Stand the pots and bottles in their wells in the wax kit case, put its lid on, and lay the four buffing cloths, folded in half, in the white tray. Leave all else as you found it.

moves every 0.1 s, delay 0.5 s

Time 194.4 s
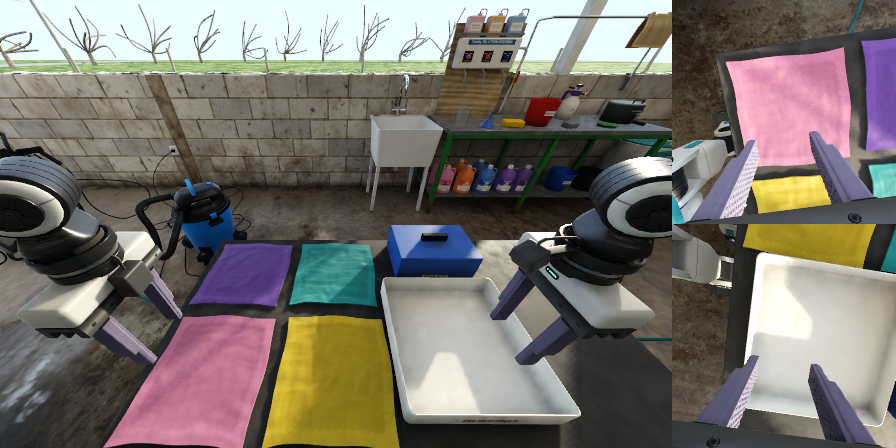C537 R570589297500600500499500600060e630532253 L425589297500600500500500600061e365531252 E500537

hold
hold
hold
hold
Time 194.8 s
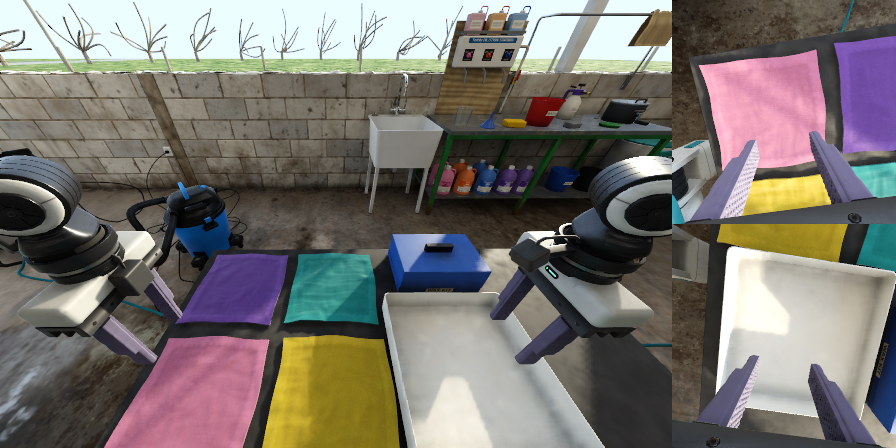C537 R570589297500600500499500600060e630532254 L425589297500600500500500600061e365531253 E500537

R495502499 L505502499
R489505499 L511505499
R482509498 L516509497
R477511496 L521511496500500500497
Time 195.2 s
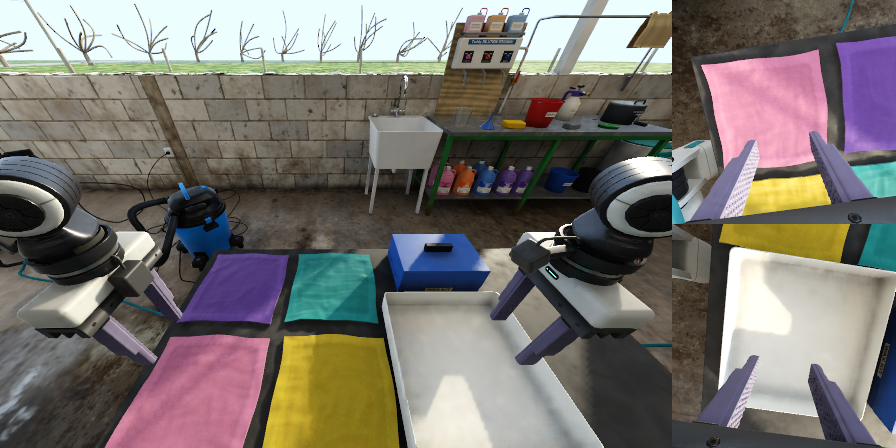C537 R570589297500600500499500600060e630532254 L425589297500600500500500600061e365531253 E500537

R471513496 L527514496
R467515496 L531516496
R465515495 L532516495
R465515495500500501497 L532516495
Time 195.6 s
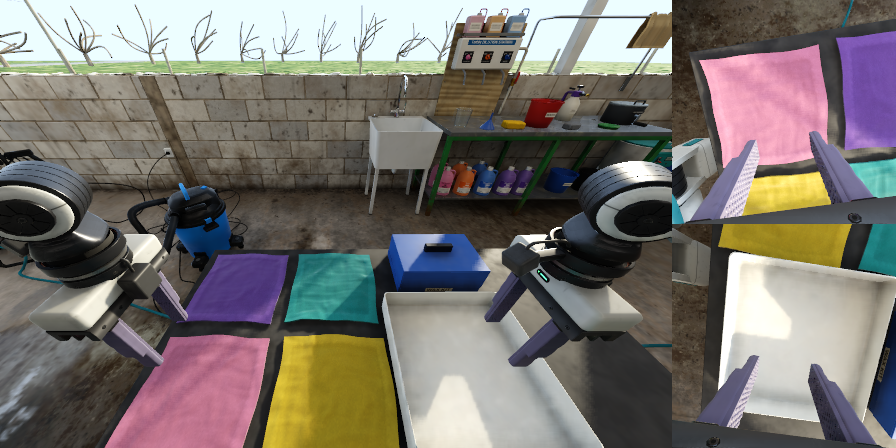C537 R565591297500600500499500600060e628532257 L429591297500600500500500600061e366532256 E500537

R465516495e476503529 L532516495
R465516495e474504528 L533516495e523503529
R465515496 L533516495
R466516495500501500500 L532516495500500500497
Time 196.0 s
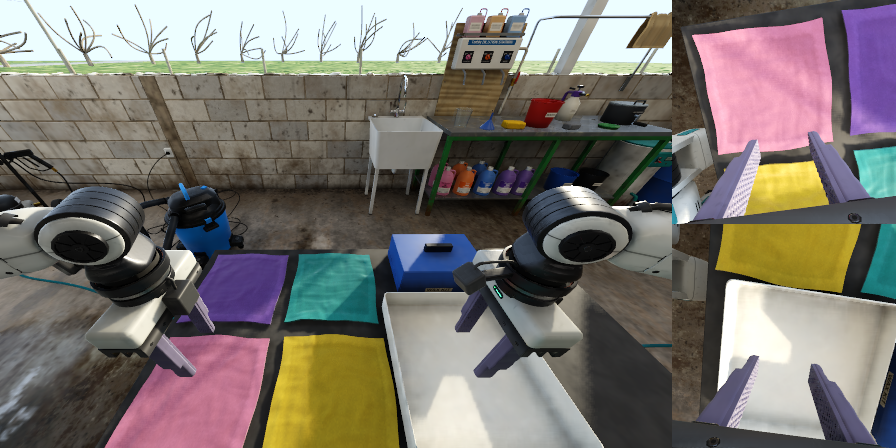C537 R551597295501600500499500600060e622534269 L442597295500600500500500600058e372533267 E500537

R466516495 L531517495500500500497
R467517495 L529518496
R473522497 L524523496
R479527498 L518528498
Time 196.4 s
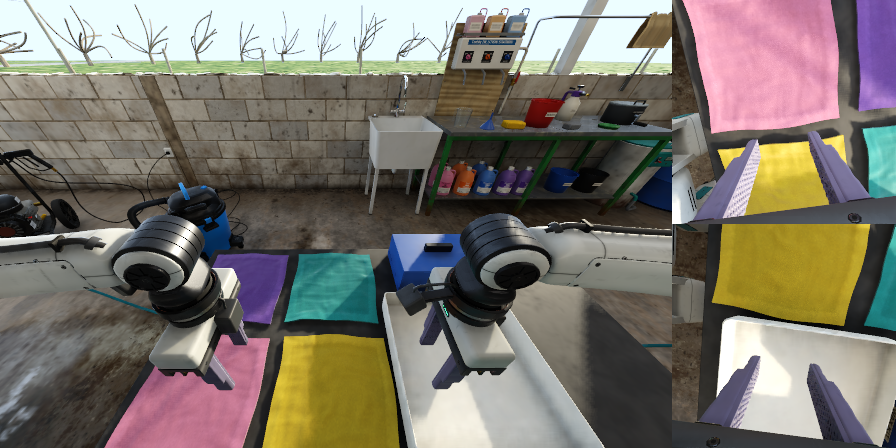C537 R536604293500600500499500600057e610537282 L457604292500600500500500600058e383536280 E500537

R486532499 L511532499
R492535500 L506534500
R496532500 L503531500
R498527499 L502526500
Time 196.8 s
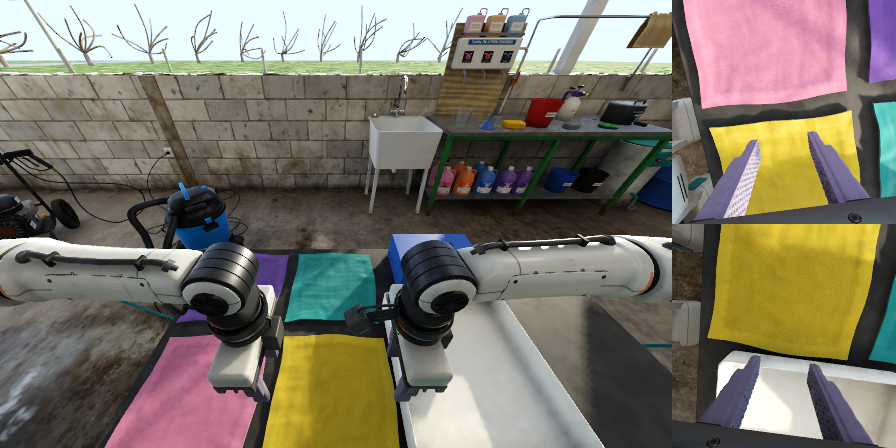C537 R522612291501600500500500600057e597542292 L469613291499600500500500600055e395541289 E500537

R500521500 L501520500
R500515500 L500514500
R500508500 L500507500
hold
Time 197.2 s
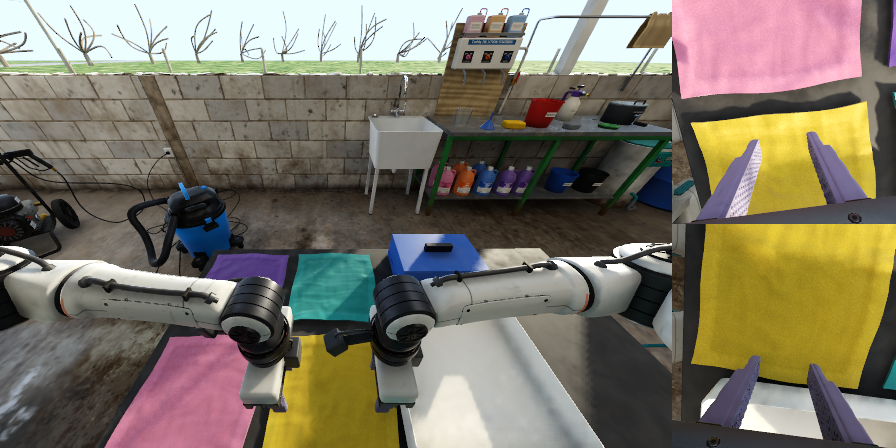C537 R518627290501600500500500600057e592551293 L473627290499600500500500600055e398549290 E500537

hold
L500500500
R501502498 L500503499
R501505496 L499506499
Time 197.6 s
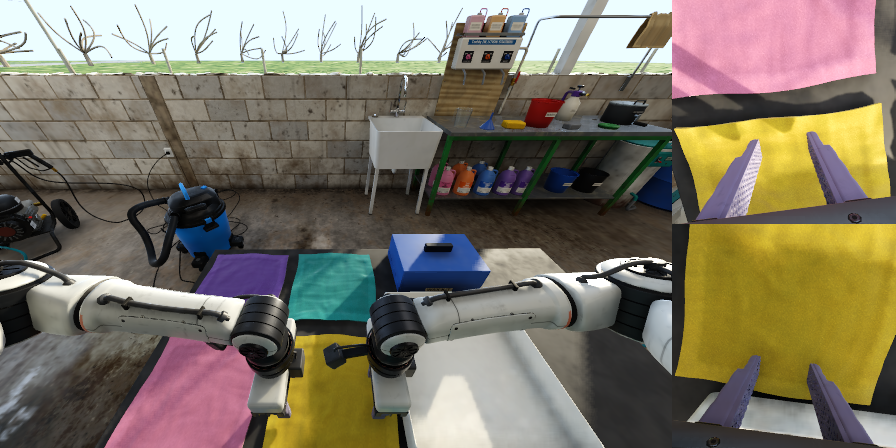C537 R518634290500600500500500600057e592554292 L473634290500600500500500600055e399553289 E500537

R500507497 L500507499
R500505499 L500507500
L500505500
R500501500 L500503500
R500502500500500500497
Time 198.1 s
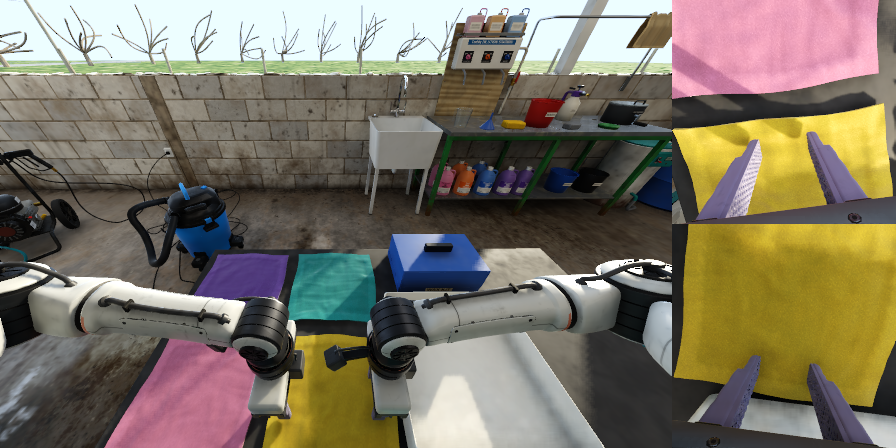C537 R518635289500600500500500600057e592555292 L473635290500600500500500600055e399554289 E500537

L500502500
R500501500
R500502500
hold
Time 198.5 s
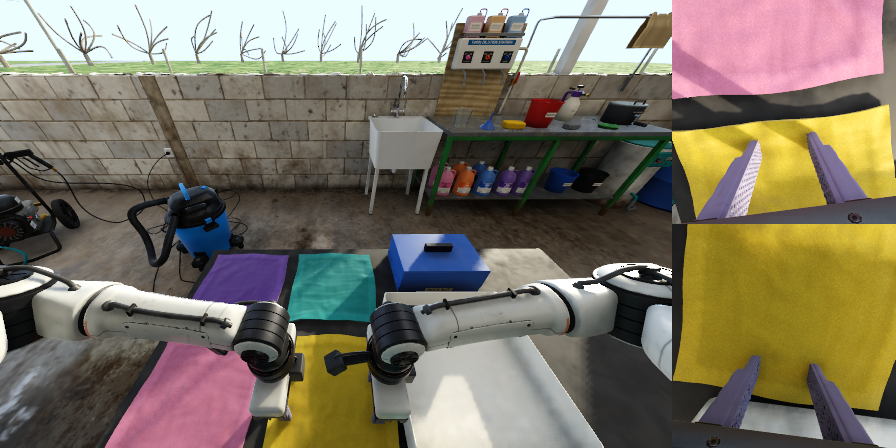C537 R518636289500600500500500600057e592556292 L473637290500600501500499600055e399555289 E500537

hold
L500501500
R500502500
L500502500
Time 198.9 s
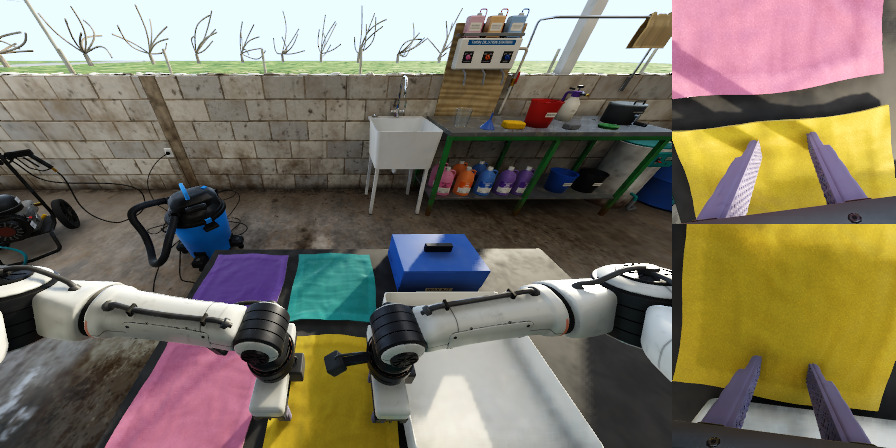C537 R518636289500600500500500600054e592556292 L473636290500600501500499600055e399555289 E500537

hold
hold
R500502500500500500495 L500502500499500500494
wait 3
R500502500500500500493 L500502500500500500493
hold
R500503500500500500493 L500502499500500500494
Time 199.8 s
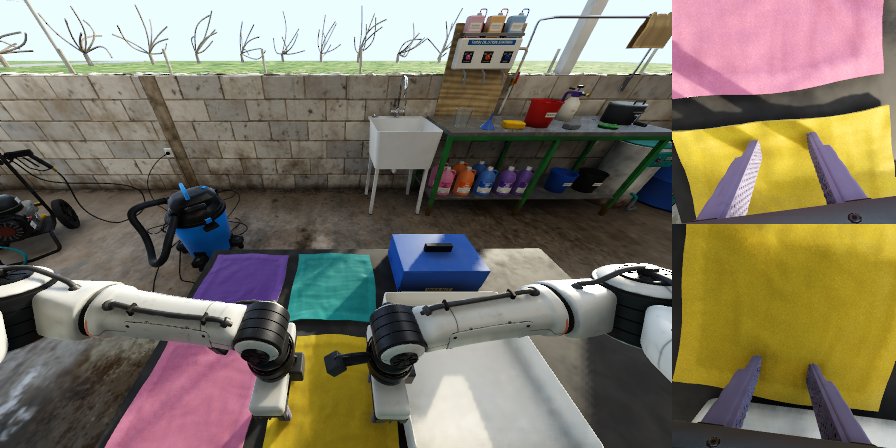C537 R518636289500600500500500600051e592556292 L473636290500600500500500600055e399555289 E500537

R500502500
R501502500500500500494 L500502499499500500493
hold
R501502500500500500493 L500502500500500500493
